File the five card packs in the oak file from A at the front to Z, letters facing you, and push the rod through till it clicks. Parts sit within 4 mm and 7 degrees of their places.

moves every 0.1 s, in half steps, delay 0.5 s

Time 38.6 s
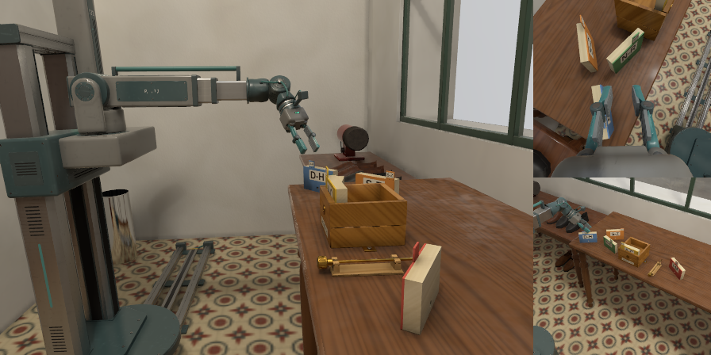C513 R527536519535573442413502451032e482494551

hold
hold
hold
R506510494
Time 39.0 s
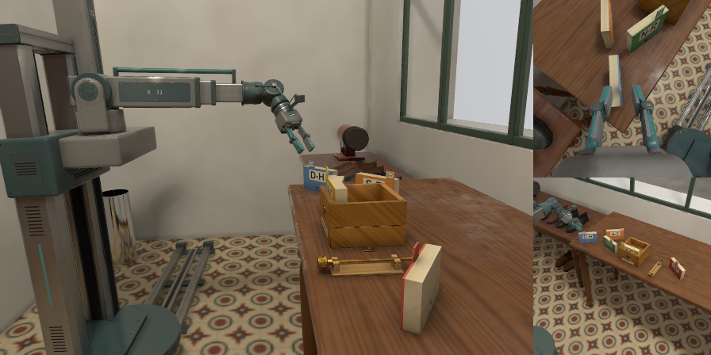C513 R526539535541574447420501440032e478496562

R510520487
R518532479
R522540474
R522538474
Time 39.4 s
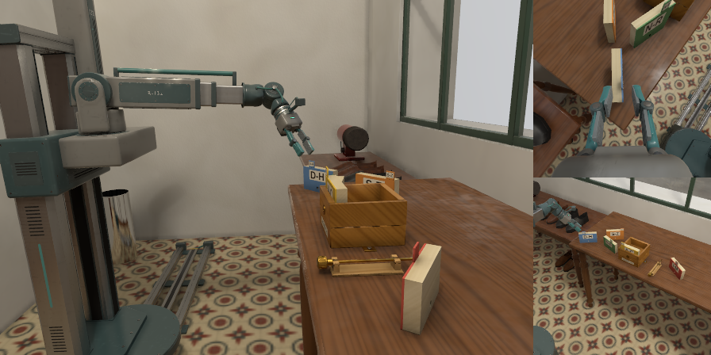C513 R526542538541575449422500438032e478497563

R518532479
R511520486
hold
hold
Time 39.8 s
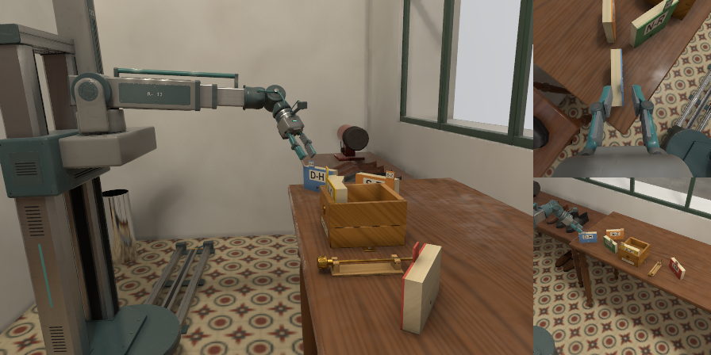C513 R527544536541575449422500438032e479499562

R500502500500500500468
hold
hold
hold
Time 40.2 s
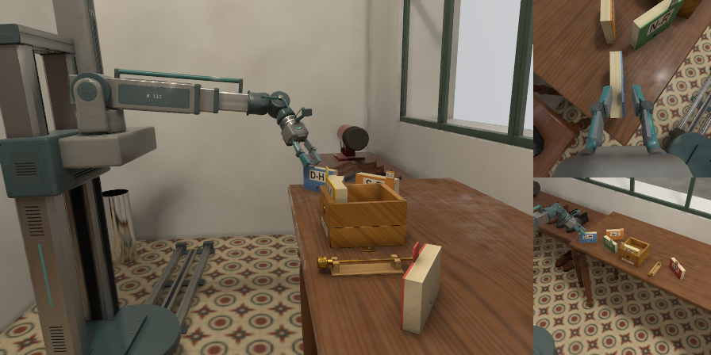C513 R530550532541575449422500438032e483503559

hold
hold
hold
hold
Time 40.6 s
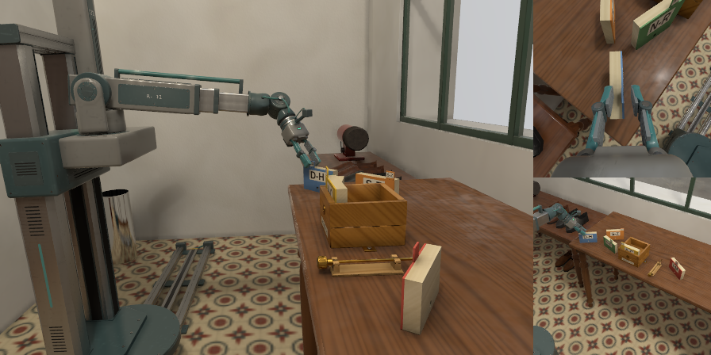C513 R531550532541575449422500438024e483504558

hold
hold
R500484500
R500464497
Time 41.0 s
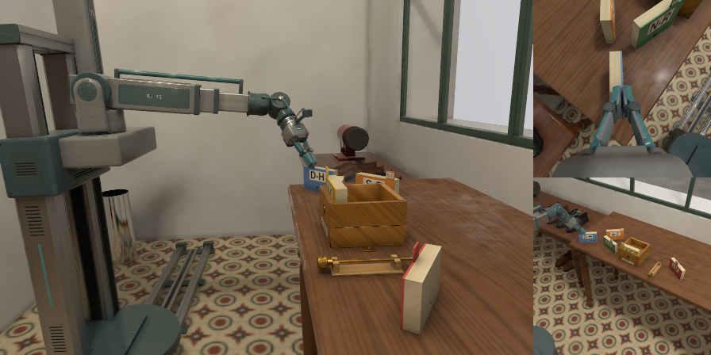C513 R531550532541575449422500438002e483504559

R500430492500502500500
R501404482500504500500
R504392459500508500500
R505394432499514499500
R508414401499522499500
R509436380499526499500
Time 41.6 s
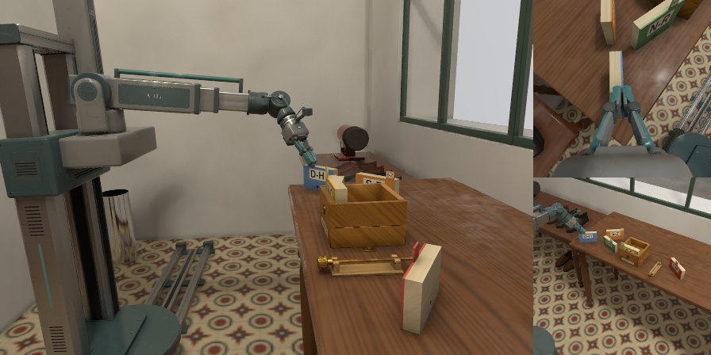C513 R531548532541576449422500438002e483502558

R510452367499530499500
R510462361497530500500
R510466358499532501500
R510470358500532500500
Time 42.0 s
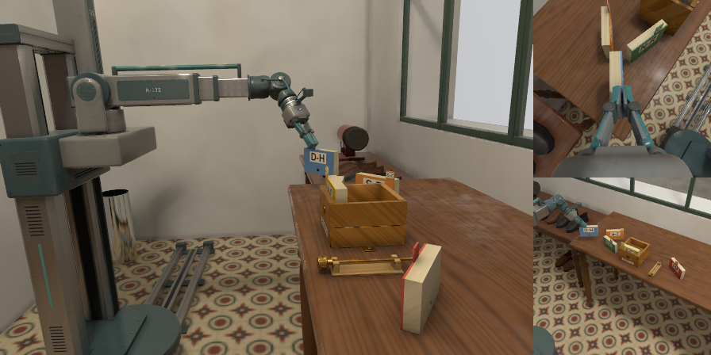C513 R531533527538576448419500441002e484489555

R510470358500532500500
R510470358499532499500
R510470358497532500500
R510470358497532500500
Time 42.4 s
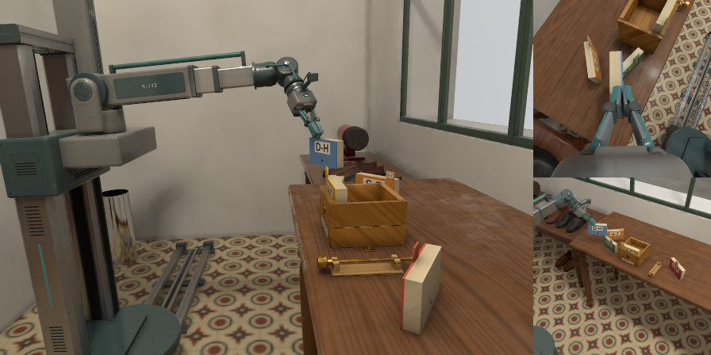C513 R533524507530576442411500454002e490482541

R510470358499530499500
R509472360499530499500
R509480366499530499500
R509494377500528500500
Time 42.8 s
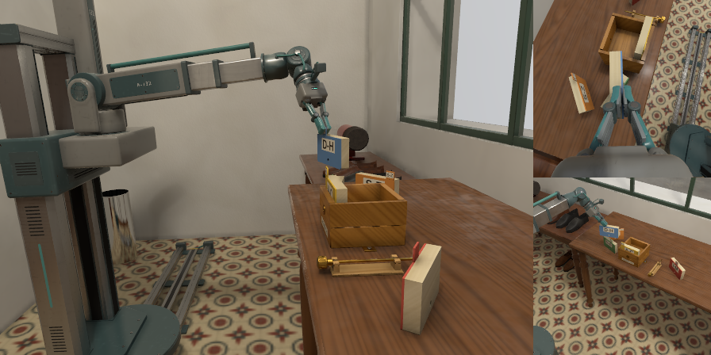C513 R534520487521576438405500468002e499478523

R506514411500520500500
R504528445499512501500
R501526476
hold
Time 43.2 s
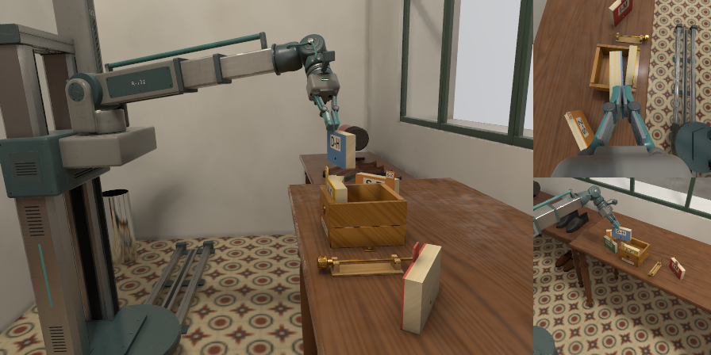C513 R536514462509576435401500487002e507474505

hold
hold
hold
R500512500
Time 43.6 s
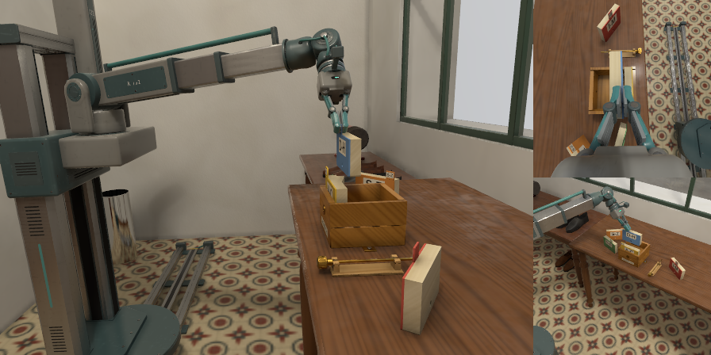C513 R537515446500576435400500499002e513474491

R500526500500500497500
R499542501
R499552501
R499560501
R499562501
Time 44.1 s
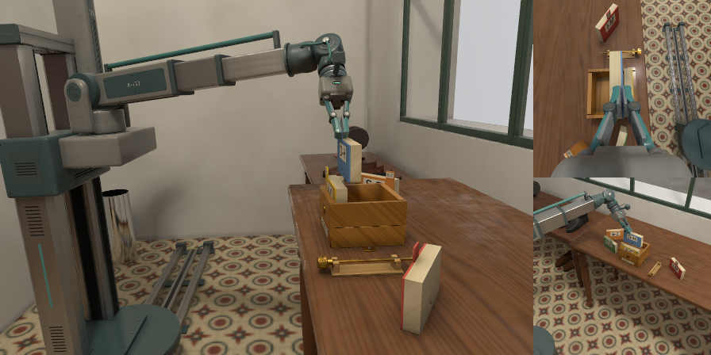C513 R537517444499575434400500500002e514476490

R499566501
R496566501
R496556501
R497544500
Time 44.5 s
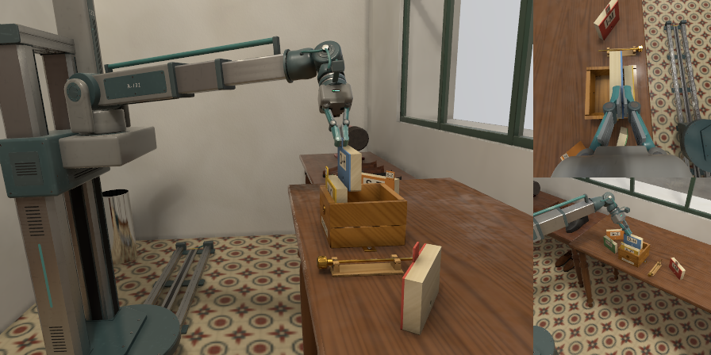C513 R537522444500575434400501500002e513481490

R499526501
R500514500
hold
hold
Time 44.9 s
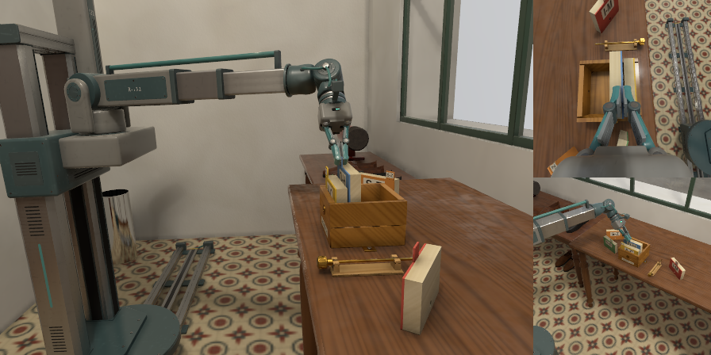C513 R537533445500575434400501500002e513490490

R500502500500500500510
R500502500500500500507
hold
hold
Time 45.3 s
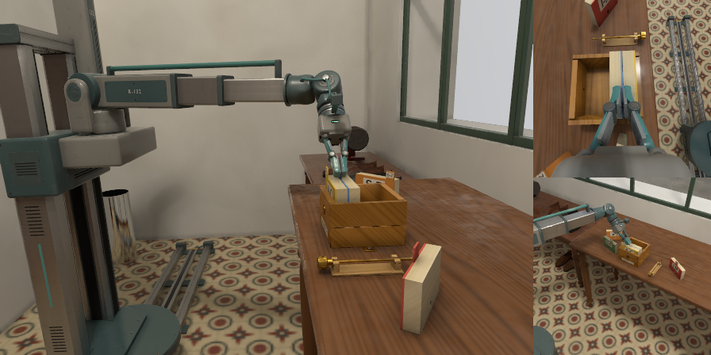C513 R536539445500575434400501500002e513495490

R500492500
R500478500499500499500
R504466484499504496500
R510462456497510494500
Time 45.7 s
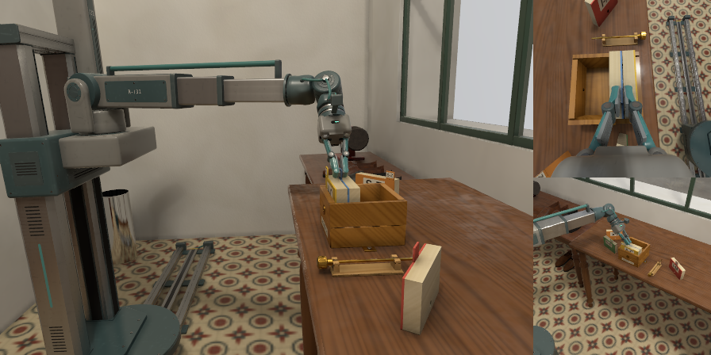C513 R536539445500575434400501500011e513495491

R516470423499518496500
R525486395499526499500
R529498377499530501519
R529508368499534501500
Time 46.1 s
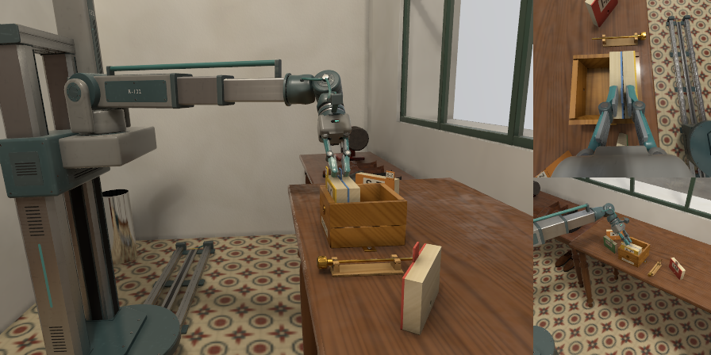C513 R537538445501575434400501500013e513494491

R529510365499534501500
R529512365499534501500
R530512364497532503500
R531512365497532503500
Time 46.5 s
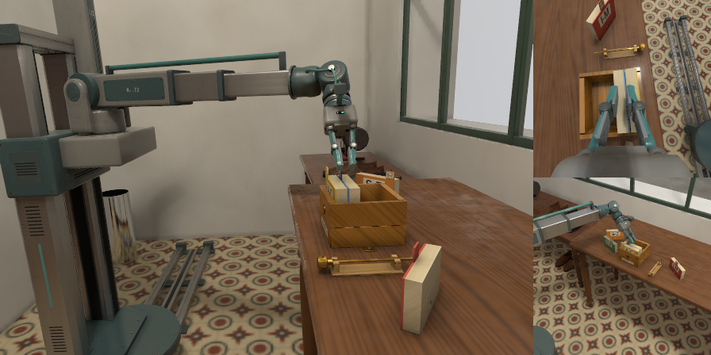C513 R538533437498575433400503506013e517490482

R530512364497532503500
R529512365496530501500
R529512368496530501500
R527514375496528501500
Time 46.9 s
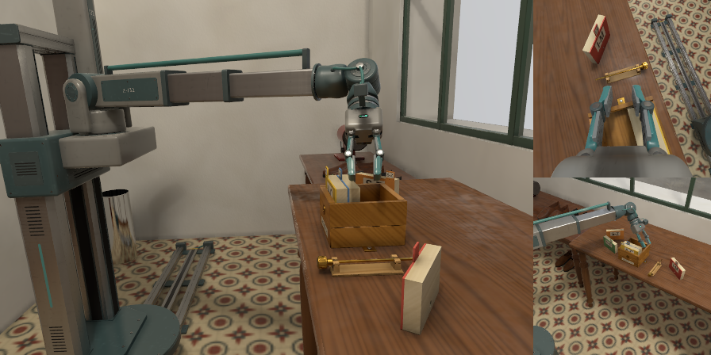C513 R543534417486574435403503524032e530492462

R523520397497524503500
R516530426499516504500
R510530459
R504520482
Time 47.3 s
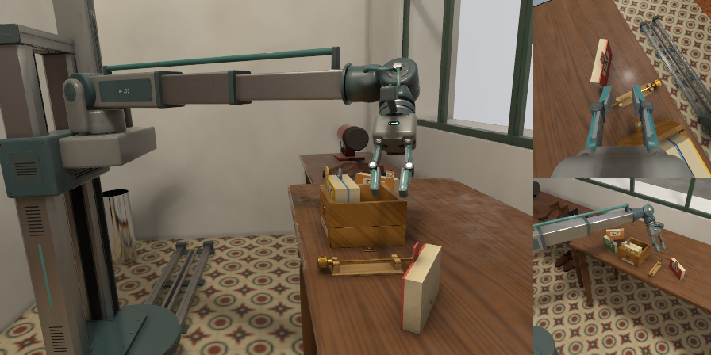C513 R548536392472573438410502543032e543494440

hold
hold
hold
hold
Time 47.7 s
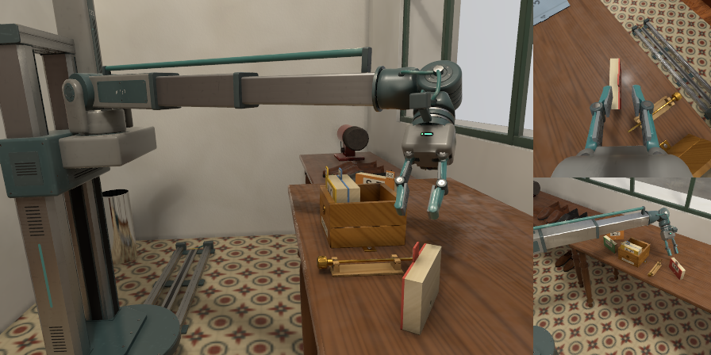C513 R552539375462572441417501555032e552498422

R496508493
R491518486501500501500
R484532476
R480538469
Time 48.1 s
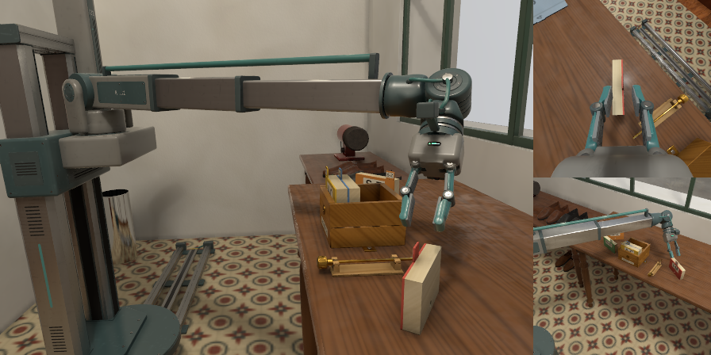C513 R552542373461571442417501556032e554500419

R479538470
R481532476
R490520485
hold
hold
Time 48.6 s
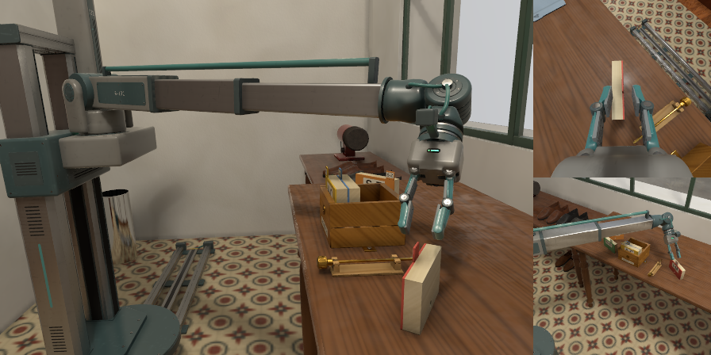C513 R551544371461571442417500556032e553502418

R499500499501500499468
hold
hold
R500500500
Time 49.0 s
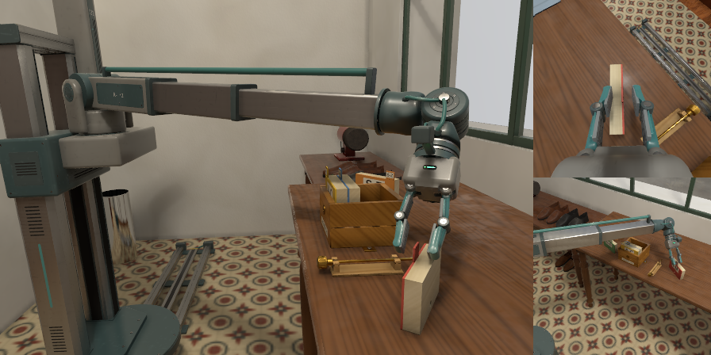C513 R548550366460571442417500556032e550507414

hold
hold
hold
hold
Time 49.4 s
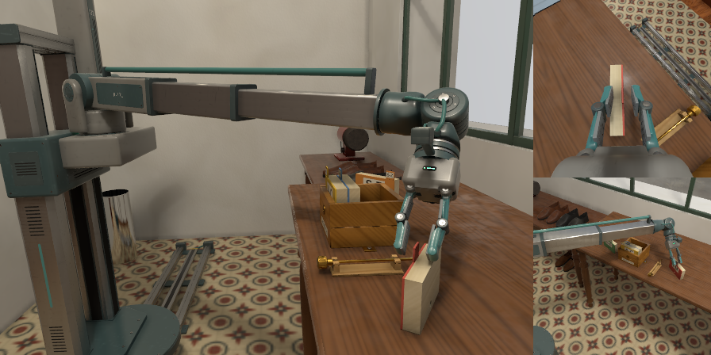C513 R548550366461572442417500556025e550507413

hold
hold
R500486500
R500466500
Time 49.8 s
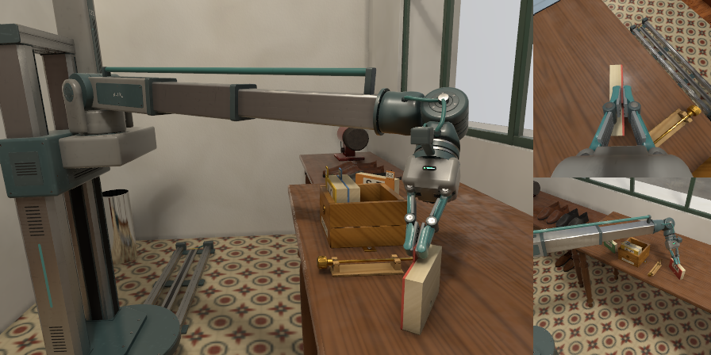C513 R548550366461572443417500556003e550507413

R499434507
R497410517499496501500
R496402544499490501500
R495404571500484500500
R494420600500478500500
R491438617500472500500
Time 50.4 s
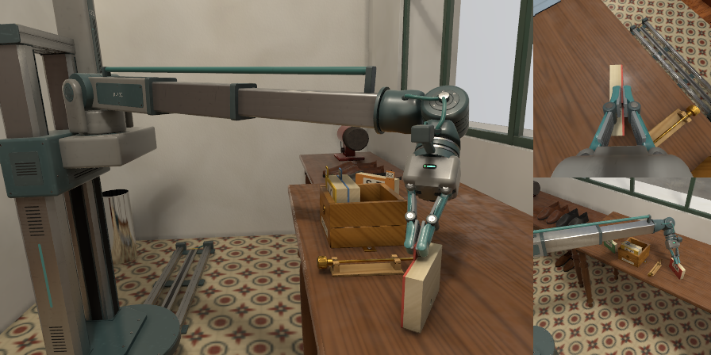C513 R548548366461572443417500556002e550505413

R491452626500470500500
R491458632500468500500
R491458632500470500500
R491458632500470500500
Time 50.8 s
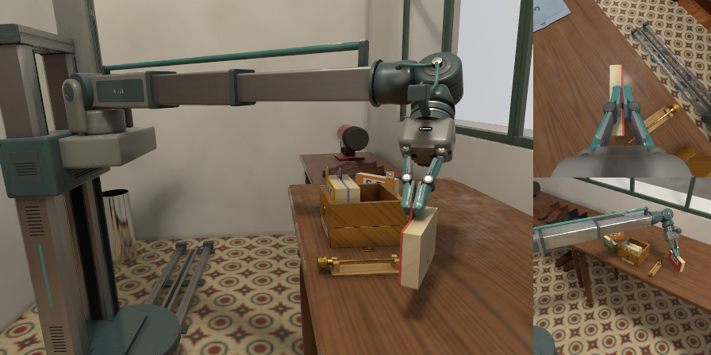C513 R548534371463572441415500553002e548493419

R491460632500470500500
R491460632500468500500
R490460633500468500500
R490460630500468500500
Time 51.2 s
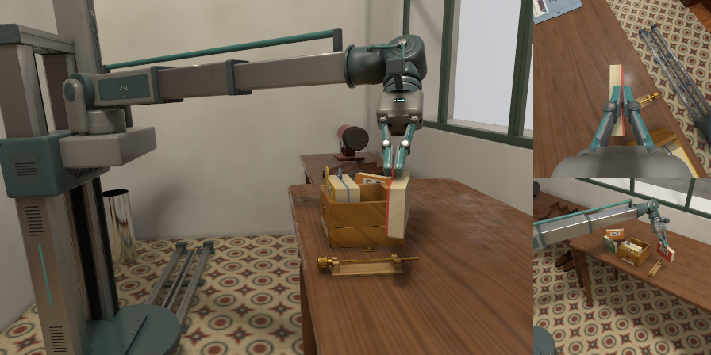C513 R547526388472572437409500541002e540485440

R491472626500470500500
R491486615500474500500
R494508583500480500500
R498524551
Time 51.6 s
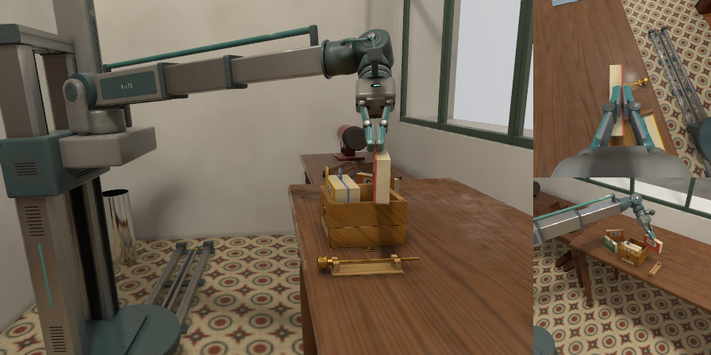C513 R545519412484572432403500522002e532479461

R499526521
R500516508
hold
hold
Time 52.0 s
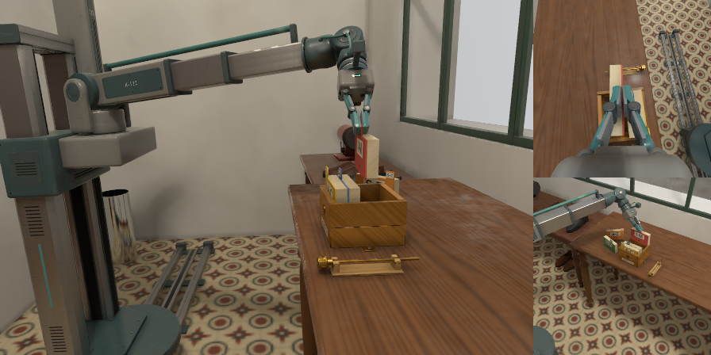C513 R544514432496572430400500506002e523475481

hold
R500512500501500499500
R500526500500498497500
R500542500
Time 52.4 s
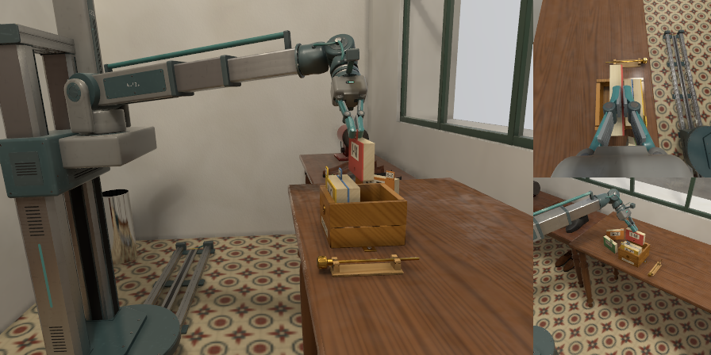C513 R543517438499572430400500501002e520478487

R500552500
R500558500
R499562501
R496566501
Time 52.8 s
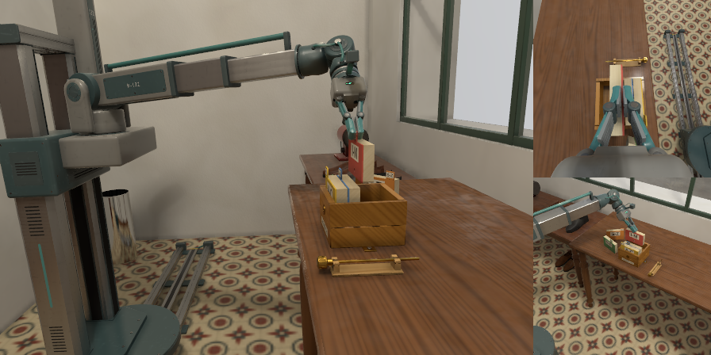C513 R543518438500572431400500501002e520478487

R496566501
R494558500
R497544500
R497526500
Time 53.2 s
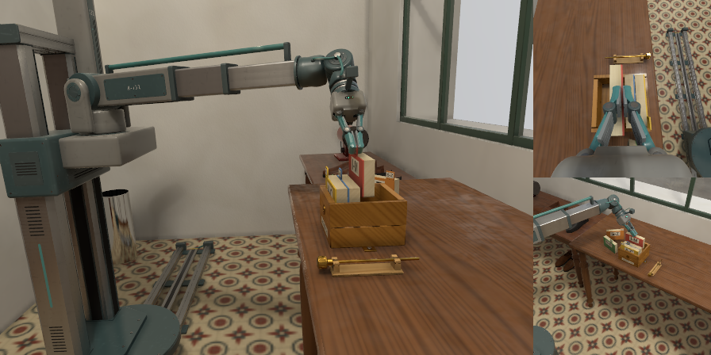C513 R543526438501572430400501500002e520485487

R500514500
R500504500
hold
hold
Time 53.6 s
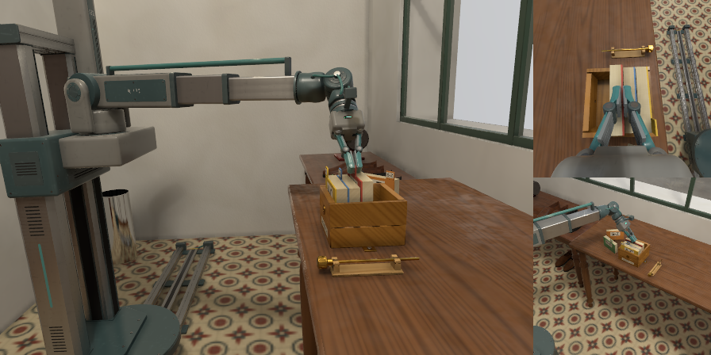C513 R543536438501572430400501500002e519494487

R500502500501500501510
R500502500501500501507
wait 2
R500500500
hold
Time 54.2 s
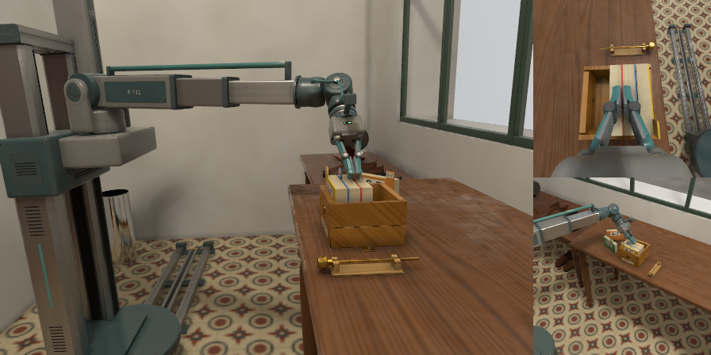C513 R543539438501572430400501500002e519497487

R500492500499500499500
R500480500499500496500
R500468514500502494500
R497462537500506494500
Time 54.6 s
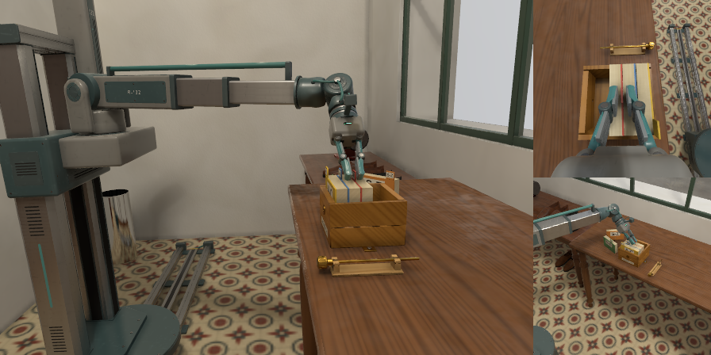C513 R543539438500572431400500500013e519497487

R498470568503512494500
R495488596504518496500
R494504615506522497519
R493512625506522500500
R491516629506522500500
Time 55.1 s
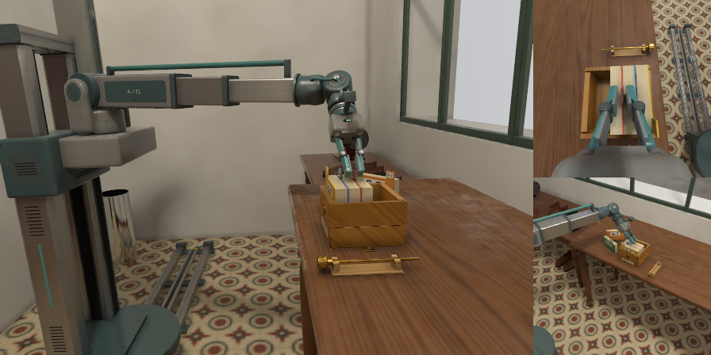C513 R543536439501572430400502500013e518495487

R491518629504524501500
R491520626503524503500
R494520620504522504500
R494524598503518506500
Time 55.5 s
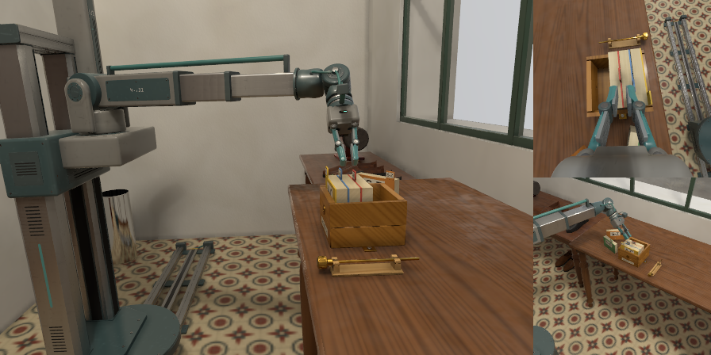C513 R542533452498573432400505508013e519491498

R496530567
R499530535500506506500
R499522516
R500510506
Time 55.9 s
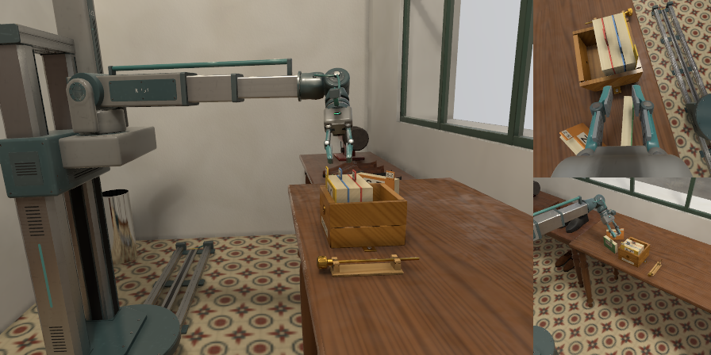C513 R541536472489575434402504521032e522493514

hold
hold
hold
R497510492
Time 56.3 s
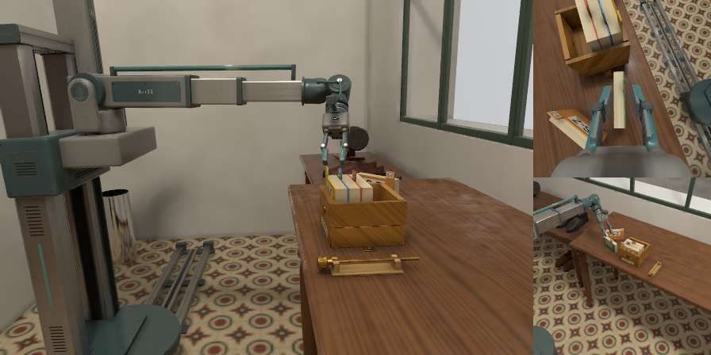C513 R540540485482575436404501528032e525497524

R496520482
R491532472
R491538466503500500500
R490538468
R493532473
